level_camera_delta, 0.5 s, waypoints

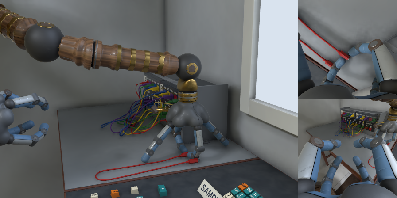R -309 230 802, 48 18 86, 55 70 -46, 55, tips 0 -37 179, 37 0 179, 0 37 179, -37 0 179. L 112 409 930, 0 100 0, -40 0 92, 19, tips 0 18 163, 146 0 157, 0 -20 162, -146 0 157. Base. Camera 1209, -1 23 97, 100 3 0

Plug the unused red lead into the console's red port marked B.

R500500500500501500499t500500500i500500500m500500500r500500500 L500504499500501500493t500492501i499500501m500498501r500500500 B500500500
